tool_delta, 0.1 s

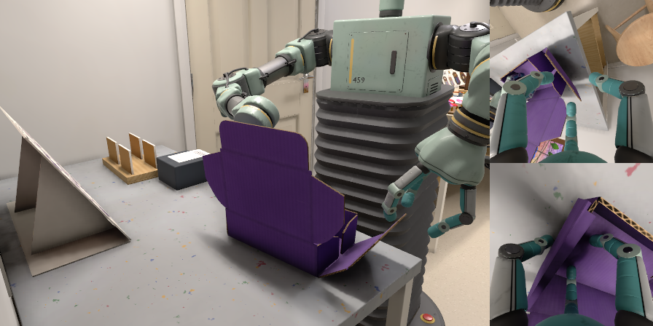R 22 398 739, 1 100 -1, 74 -2 -67, 64, tips 0 -40 147, 35 20 146, -35 20 146. L 260 277 521, -30 93 23, 67 38 -64, 63, tips 0 39 146, 34 -20 147, -34 -20 146. Base. Camera 416, -1 33 94, 100 3 0

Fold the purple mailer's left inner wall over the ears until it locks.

R501499513502500500509t500500499i503506502m494503502 L500511518501500500481t500493500i494504500m506504500
